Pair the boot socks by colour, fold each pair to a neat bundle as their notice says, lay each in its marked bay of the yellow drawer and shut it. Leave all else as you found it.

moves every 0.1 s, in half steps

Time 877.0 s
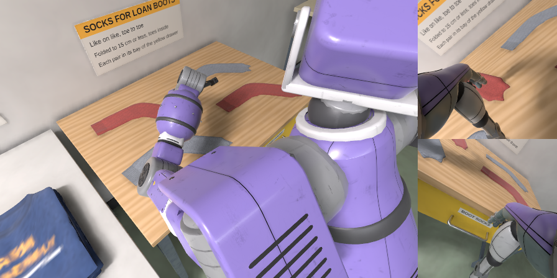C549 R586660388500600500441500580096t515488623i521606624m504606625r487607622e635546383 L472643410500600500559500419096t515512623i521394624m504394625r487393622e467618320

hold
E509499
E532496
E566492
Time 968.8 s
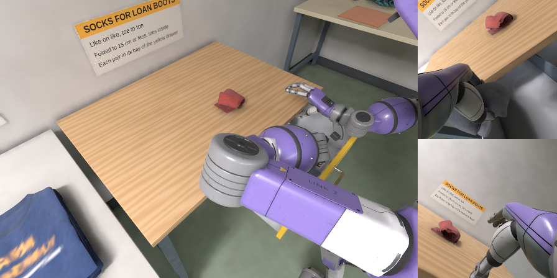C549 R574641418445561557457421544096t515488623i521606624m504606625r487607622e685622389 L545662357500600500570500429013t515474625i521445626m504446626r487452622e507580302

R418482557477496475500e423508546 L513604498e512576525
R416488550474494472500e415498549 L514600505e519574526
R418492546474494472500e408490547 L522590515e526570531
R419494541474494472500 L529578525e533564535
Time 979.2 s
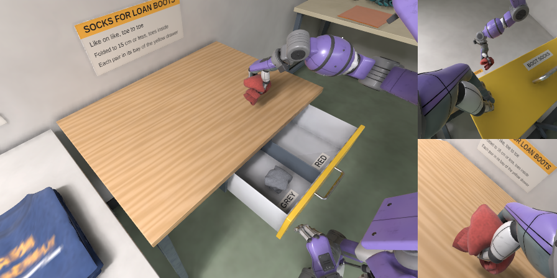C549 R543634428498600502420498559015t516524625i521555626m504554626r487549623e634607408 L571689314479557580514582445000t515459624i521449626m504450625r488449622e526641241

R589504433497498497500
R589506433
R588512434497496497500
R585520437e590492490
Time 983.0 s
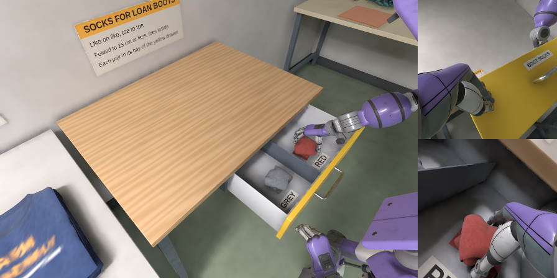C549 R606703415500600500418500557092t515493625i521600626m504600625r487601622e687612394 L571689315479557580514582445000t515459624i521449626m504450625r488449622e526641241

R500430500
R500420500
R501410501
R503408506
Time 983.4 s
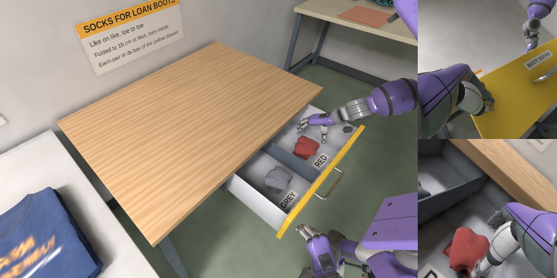C549 R606686415500600500418500557092t515493625i521600626m504600625r487601622e691601394 L571689314479557580514582445000t515459624i521449626m504450625r488449622e526641241

R506408511
R509406520
R512412525
R516410532
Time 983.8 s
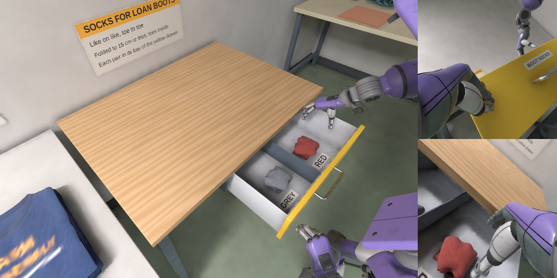C549 R607667419500600500418500557092t515493625i521600626m504600625r487601622e696588393 L571689314479557580514582445000t515459624i521449626m504450625r488449622e526641241

R516416532
R510446521
hold
hold
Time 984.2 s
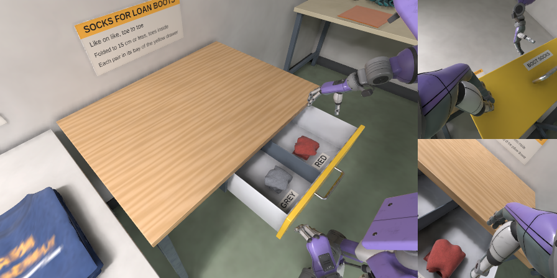C549 R610655423500600500417500556092t515493625i521600626m504600625r487601622e698582390 L571689314479557580514582445000t515459624i521449626m504450625r488449622e526641241

hold
hold
hold
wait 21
L481500520
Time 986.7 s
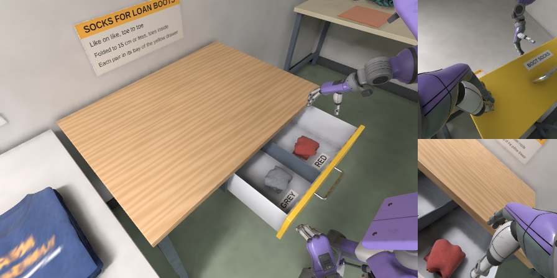C549 R610655423500600500418500557092t515493625i521600626m504600625r487601622e698582390 L571689315480557580514582445000t515459624i521449626m504450625r488449622e526641241

L461500540
L450500552
R500500500 L443500556
L434500567e471482528
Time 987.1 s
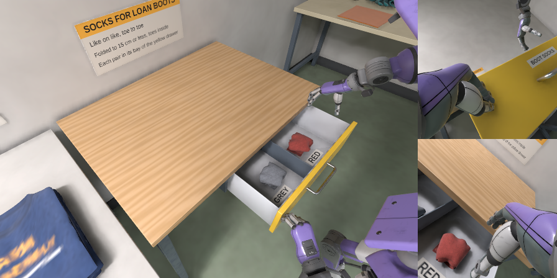C549 R610655423500600500418500557092t515493625i521600626m504600625r487601622e698582390 L561689325480557580514582445000t515459624i521449626m504450625r488453620e522638244

L431500572e471480533
L427500577e474480533
L425500578e477482533
L425500575e478484534
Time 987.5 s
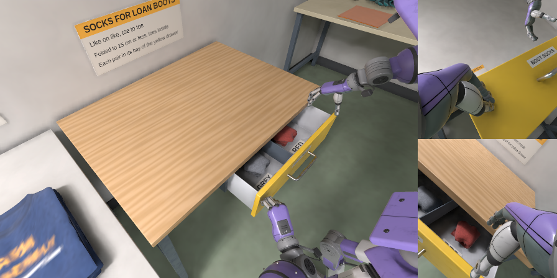C549 R610655423500600500418500557092t515493625i521600626m504600625r487601622e698582390 L546689340479557580514582445000t515459624i521449626m504450625r488452620e517634250

L428500575e481484534
L431498572e484486537
L434498567e485488536
L442500558e489490531
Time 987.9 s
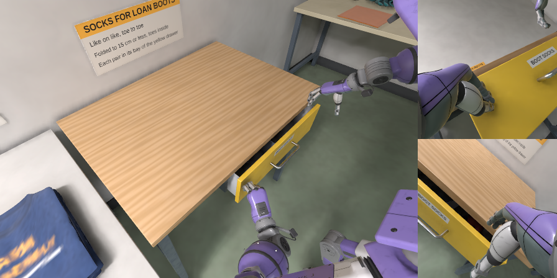C549 R610655423500600500418500557092t515493625i521600626m504600625r487601622e698582390 L533689353480557580514582445000t515459624i521449626m504450625r488452620e513632258

L454500548e494494527
L467500535
L474500527
L485500516
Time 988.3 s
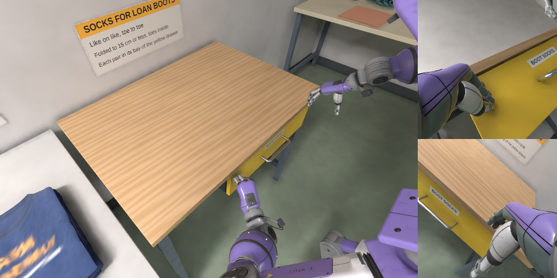C549 R610655423500600500418500557092t515493625i521600626m504600625r487601622e698582390 L525689361479557580514582445000t515459624i521449626m504450625r489453620e512631263

hold
Lr499496502
L497500503499500499500
hold
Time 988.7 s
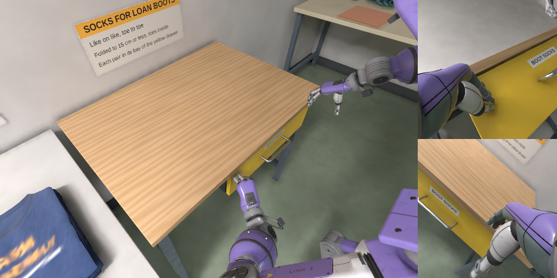C549 R610655423500600500418500557092t515493625i521600626m504600625r487601622e698582390 L525689362479557579515582445000t515459624i521449626m504450625r488454619e512631263

L496502502
L496502502
L497502500
L514500477t500501500i500498500m500496501r499491503
L533496446t500513500i500486501m500484501r498479504
L549494425t500521500i501481500m500480500r500478501e502494455
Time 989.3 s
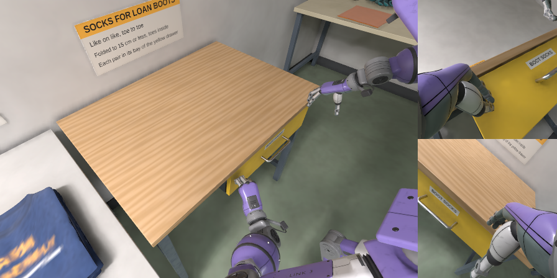C549 R610655423500600500418500557092t515493625i521600626m504600625r487601622e698582390 L528689357479557579515582444002t515462624i521445626m504445626r487443623e512631259

L552492422t500521500i500482500m500479500r500479499e503494456
L553492421i500486499r501488499e506498456
L551494427m500493500r500494499
L534496450
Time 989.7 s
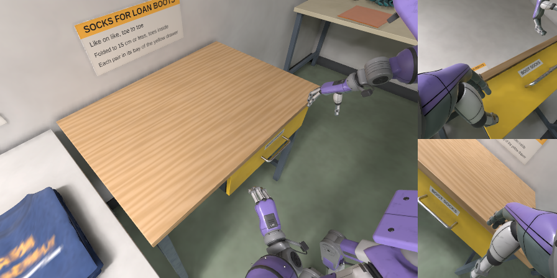C549 R610655423500600500418500557092t515493625i521600626m504600625r487601622e698582390 L539687340479558579515582444043t515482624i521425626m504424626r488423622e513630249

L514498480
hold
hold
hold
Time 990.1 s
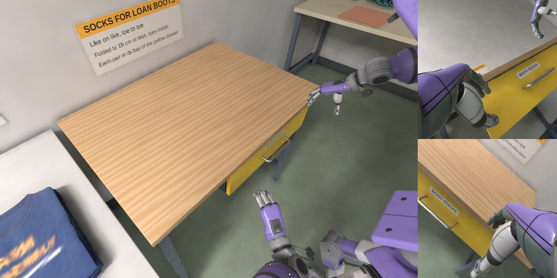C549 R610655423500600500418500557092t515493625i521600626m504600625r487601622e698582390 L541687338480557579515582444045t515483624i521423625m504423626r487423621e514630248

hold
hold
hold
hold
